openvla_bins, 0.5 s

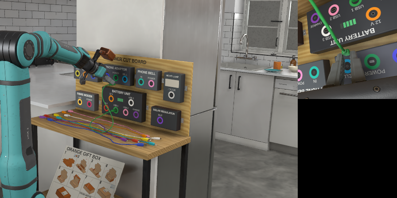R -193 -88 1958, 61 48 63, -64 -17 75, 12. Camera 545, 4 -98 -20

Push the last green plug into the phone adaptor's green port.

112 113 138 131 95 120 0
